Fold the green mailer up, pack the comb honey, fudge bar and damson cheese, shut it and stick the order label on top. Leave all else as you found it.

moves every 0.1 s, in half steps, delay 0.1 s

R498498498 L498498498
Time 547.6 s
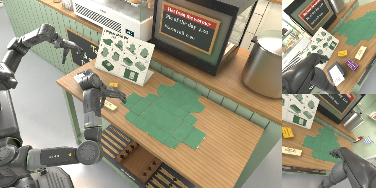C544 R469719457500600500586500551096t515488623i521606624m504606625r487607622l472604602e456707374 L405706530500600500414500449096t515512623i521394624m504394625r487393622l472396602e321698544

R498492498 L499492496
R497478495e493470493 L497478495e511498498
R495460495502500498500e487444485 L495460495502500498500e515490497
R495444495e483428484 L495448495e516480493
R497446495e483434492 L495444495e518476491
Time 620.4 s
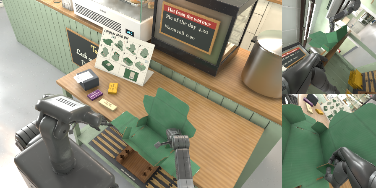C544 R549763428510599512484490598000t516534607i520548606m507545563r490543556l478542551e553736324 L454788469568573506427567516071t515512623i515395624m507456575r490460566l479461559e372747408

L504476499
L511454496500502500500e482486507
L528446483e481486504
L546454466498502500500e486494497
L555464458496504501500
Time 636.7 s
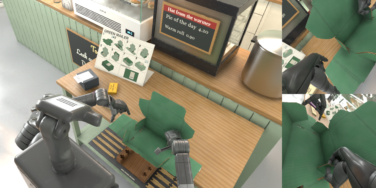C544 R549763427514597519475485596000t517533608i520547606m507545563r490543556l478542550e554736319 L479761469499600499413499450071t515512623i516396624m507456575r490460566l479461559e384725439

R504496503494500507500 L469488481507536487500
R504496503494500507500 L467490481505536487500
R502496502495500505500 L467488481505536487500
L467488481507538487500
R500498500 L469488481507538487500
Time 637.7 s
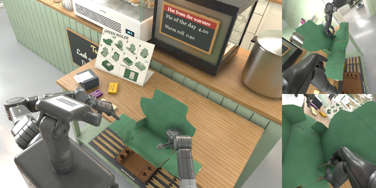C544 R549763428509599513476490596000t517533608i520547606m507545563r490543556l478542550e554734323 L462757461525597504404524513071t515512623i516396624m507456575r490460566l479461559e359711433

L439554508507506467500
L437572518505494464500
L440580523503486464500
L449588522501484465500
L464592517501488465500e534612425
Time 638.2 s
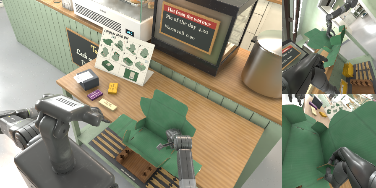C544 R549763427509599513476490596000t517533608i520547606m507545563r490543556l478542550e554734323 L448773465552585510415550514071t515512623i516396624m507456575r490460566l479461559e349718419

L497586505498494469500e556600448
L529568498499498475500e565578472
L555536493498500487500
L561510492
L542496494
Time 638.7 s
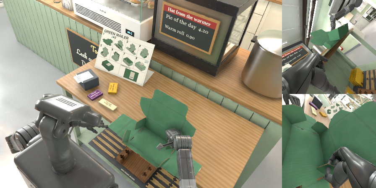C544 R549763427509599513476490596000t517533608i520547606m507545563r490543556l478542550e554734323 L452789466568573511427567510071t515512623i516396624m507456575r490460566l479461559e362740407

Rt501515488i504483486
hold
hold
hold
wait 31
L502480500
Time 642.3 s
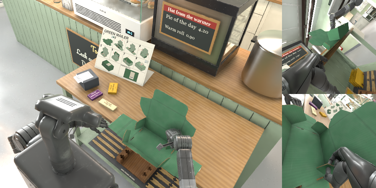C544 R549763427509599513476490596000t517533608i520547606m507545563r490543556l478542550e554734323 L456789465568573511426567510071t515512623i516396624m507456575r490460566l479461559e364741408

L504462501
Ri504484487 L513454497500504498500
L526458491499508496500
L542464482499510496500i500497499e509496518
L552470476497510495500i499497499e512498519
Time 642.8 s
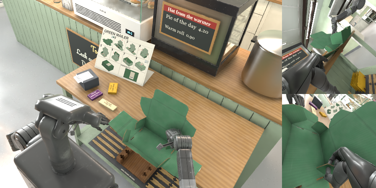C544 R549763427509599513476490596000t517533608i520547606m507545563r490543556l478542550e554734323 L459780464569572509428568512071t515512623i516396624m507456575r490460566l479461559e362739410

L553474472496510499500i499497499
L551476472495508503500
L541474472492508509500
L532470474492508511500
L517476485494504507500
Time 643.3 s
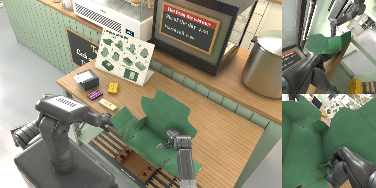C544 R549762427509599513476490597000t517533608i520547606m507545563r490543556l478542550e555734323 L471774457568573499427567515072t515512623i515394623m507456575r490460566l479461559e365738415

Li501499500
hold
hold
L508480491498498510500
L515460485494496521500i500499500
Rt500515487 L522450480491492525500
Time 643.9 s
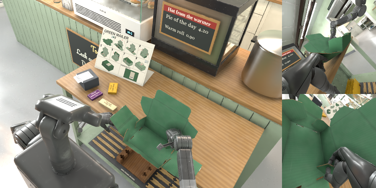C544 R549762427509599513476490597000t517533608i520547606m507545563r490543556l478542550e555734323 L473771455565576497425564514071t515512623i515394624m507456575r490460566l479461559e364734419

L527454479489490524500
R495506495510500492500 L531456478489490524500
R490510490519500486500 L530458482487490522500i501495498e515428558
R490510490517498487500 L519472488491492514500
R495506495 Li501494498
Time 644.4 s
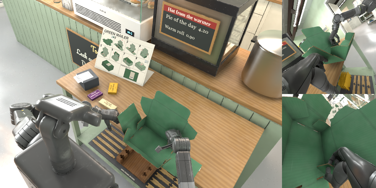C544 R549763427514597519476485596000t517533608i520547606m507545563r490543556l478542550e554736319 L479761451547588494412548502070t515512623i515398625m507456575r490460566l479461559e363716433

Li500492497
L502498500i500491497
hold
Li500493497
hold
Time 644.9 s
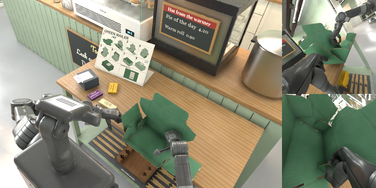C544 R548763426517596522475483595000t517533608i520547606m507545563r490543556l478542550e553736317 L479759450545589493411545500072t515512623i515394624m507456575r490460566l479461559e363714435

hold
Li501496499
Li501497499
Li501498499
hold
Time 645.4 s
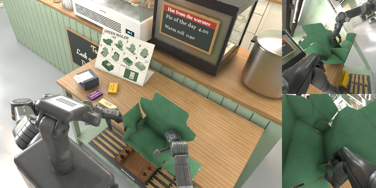C544 R548763426517596522475483595000t517533608i520547606m507545563r490543556l478542550e553736317 L480759450545589493411545500073t515512623i515392623m507456575r490460566l479461559e363714435

Li501498500
hold
Li501499500
Li501499499
hold
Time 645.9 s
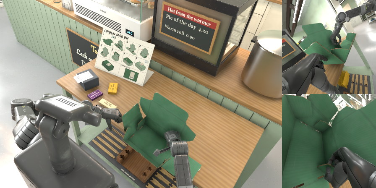C544 R548763426517596522475483595000t517533608i520547606m507545563r490543556l478542550e553736317 L480759450545589493411545500072t515512623i515393623m507456575r490460566l479461559e363714435

Li501499499
Li501500500
Li500502501
Li500503502
Li500504502
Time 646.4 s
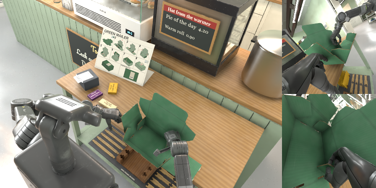C544 R548763426517596522474483595000t517533608i520547606m507545563r490543556l478542550e553736318 L480759450545589493411545500070t515512623i516397624m507456575r490460566l479461559e363714435

Li500504501
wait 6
Li501498500
hold
hold
hold
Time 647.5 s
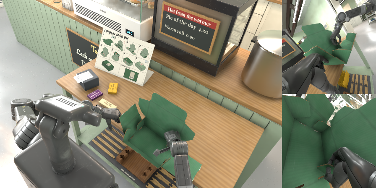C544 R548763426516596522474483595000t517533608i520547606m507545563r490543556l478542550e553736318 L480759450545589493411545500067t515512623i516404626m507456575r490460566l479461559e363714435

Li500497499
L502494490498496502500
L502488478495488503500
R500504498502500500500 L505482466491482502500
R499510496507500497500 L508478461489480502500
R497516495507500495500 L508478461489478502500
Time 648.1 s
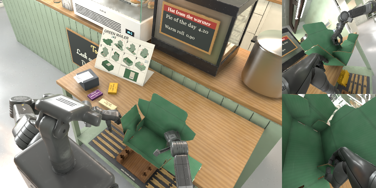C544 R548763426517596523475482595000t517533608i520547606m507545563r490543556l478542550e553737317 L480757446544589493411544490067t515512623i515403626m507456575r490460566l479461559e362711436

R497522495507500493500 L510482463488476500500
R499524496507500495500 L512490470489474494500
R501526496 L515498477489472485500
R505526497 L514506480489470482500i501496499
Rt504514489i504483487 L514508482489470482500
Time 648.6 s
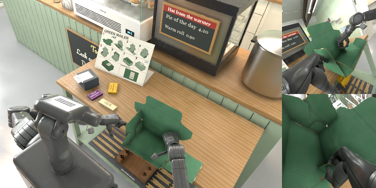C544 R547765426521594529473477594000t516534607i520548606m507546562r490543556l478542550e552739314 L482754438551586495418547466067t515512623i515403626m507456575r490460566l479461559e361720429

R505524497 L516508483489470482500i502496499
L518508483489468482500
L517510485488470481500i502498500
L517510487484474480500
L517508489482478480500i502499500
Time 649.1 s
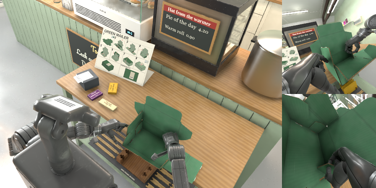C544 R547765426521594529473477594000t516534607i520548606m507546562r490543556l478542550e552739314 L486756434565576502439554442068t515512623i515402625m507456575r490460566l479461559e364743405

L518508491478480479500i502500500
L519506496476484479500
L522504502473488480500
L526500511470494486500i503501501
L530496524465502491500e518500551
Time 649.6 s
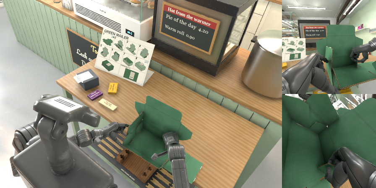C544 R547765426521594529473477594000t516534607i520548606m507546562r490543556l478542550e552739314 L489756433578562499460550423068t515512623i515402625m507456575r490460566l479461559e371753386

L532492533464508495500i502502501
R502524498 L533492537462508496500
L527492528470508498500i501502500
L518496514
Li501501500
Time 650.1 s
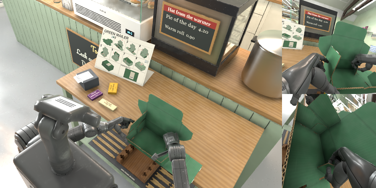C544 R548765426521594529474477594000t516534607i520548606m507546562r490543556l478542550e552739314 L495753440581555480458530414068t514513623i516404626m507456575r490460566l479461559e375751400

Lt502499501
Li501501501
hold
Lt501498501i501502501
hold
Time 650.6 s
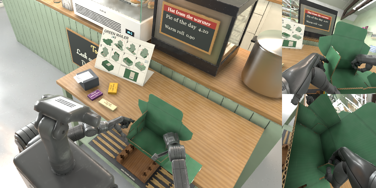C544 R548765426521593529474477594000t516534607i520548606m507546562r490543556l478542550e552739314 L495753440581555479458529414068t516513623i516404626m507456575r490460566l479461559e375751402

Lt500498501i501501500
Li501500500
hold
Li501499500
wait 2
Lt500499500
Li502499500
hold
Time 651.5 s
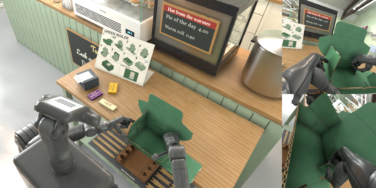C544 R548765426521593529474477594000t516534607i520548606m507546562r490543556l478542550e552739314 L495753439581555479458529414067t515511623i515404626m507456575r490460566l479461559e375751402

Li502498499
hold
L506502501
hold
Lt500499500i501501501
Li501502501
Lt500498500i501503501
Li501503501
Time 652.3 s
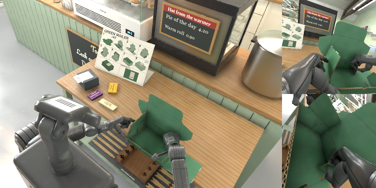C544 R548765426521593529474477594000t516534607i520548606m507546562r490543556l478542550e552739314 L496753440581555479458529414067t515512623i516402626m507456575r490460566l479461559e375751402

Lt500498500
Lt500497500i500504501
Lt500497501
Lt500497501
hold
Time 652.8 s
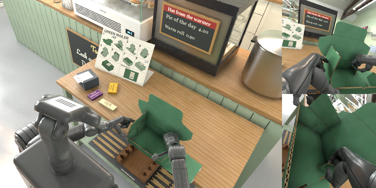C544 R548765426521593529474477594000t516534607i520548606m507546562r490543556l478542550e552739314 L496753440581555479458529414065t515510623i515403626m507456575r490460566l479461559e375751402

Li501503501
Lt500499500
hold
Li501502500
Li501501500
Lt501499500
hold
hold
Lt500498501
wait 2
Lt501499500i502502501
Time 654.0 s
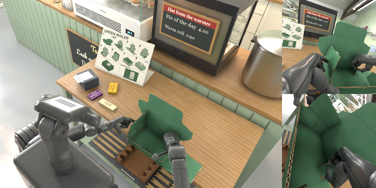C544 R548765426521593529474477594000t516534607i520548607m507546562r490543556l478542550e552739314 L496753440581555479458529414064t515509623i515403626m507456575r490460566l479461559e375751402

hold
hold
Lt500499500
Li501501500
hold
Lt500499500i501500500
hold
hold
Li500501500
Lt500499500
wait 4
Li501502501
hold
Li501503501
Lt501499500
Li501502500
hold
Lt501499500i501501500
hold
Lt501499501i501502501
Lt502499501e512512482
